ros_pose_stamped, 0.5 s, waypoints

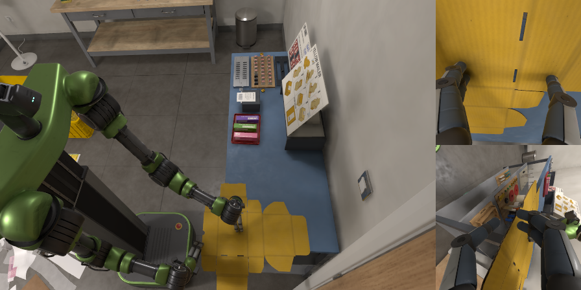R 398 -126 802, 28 84 -47, 15 45 88, 28, tips 0 -23 145, 12 22 147, -12 22 147. L 588 33 817, 12 0 -99, 1 100 0, 126, tips 0 76 145, 12 -77 145, -12 -75 146. Base. Camera 620 -425 2155, -10 54 -83, 100 4 -9
right_pose: {position: {x: 0.3980, y: -0.1264, z: 0.8022}, orientation: {x: 0.136, y: 0.846, z: 0.509, w: 0.081}}
right_gripper: {position: 0.0279}
right_thumb: {thumb_x: 0.0000, thumb_y: -0.0230, thumb_z: 0.1454}
right_index: {index_x: 0.0115, index_y: 0.0220, index_z: 0.1467}
right_middle: {middle_x: -0.0115, middle_y: 0.0220, middle_z: 0.1467}
left_pose: {position: {x: 0.5879, y: 0.0332, z: 0.8167}, orientation: {x: 0.006, y: 0.998, z: 0.000, w: 0.062}}
left_gripper: {position: 0.1261}
left_thumb: {thumb_x: 0.0000, thumb_y: 0.0755, thumb_z: 0.1454}
left_index: {index_x: 0.0115, index_y: -0.0765, index_z: 0.1453}
left_middle: {middle_x: -0.0115, middle_y: -0.0746, middle_z: 0.1461}
base: {forward: 0.0000, left: 0.0000, turn_left: 0.000}

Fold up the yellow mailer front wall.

right_pose: {position: {x: 0.4224, y: -0.1139, z: 0.8416}, orientation: {x: 0.135, y: 0.839, z: 0.521, w: 0.081}}
right_gripper: {position: 0.0277}
right_thumb: {thumb_x: 0.0000, thumb_y: -0.0234, thumb_z: 0.1454}
right_index: {index_x: 0.0115, index_y: 0.0222, index_z: 0.1461}
right_middle: {middle_x: -0.0115, middle_y: 0.0222, middle_z: 0.1461}
left_pose: {position: {x: 0.5876, y: 0.0328, z: 0.8084}, orientation: {x: 0.005, y: 0.998, z: 0.010, w: 0.062}}
left_thumb: {thumb_x: 0.0000, thumb_y: 0.0756, thumb_z: 0.1450}
left_index: {index_x: 0.0115, index_y: -0.0730, index_z: 0.1473}
left_middle: {middle_x: -0.0115, middle_y: -0.0740, middle_z: 0.1465}
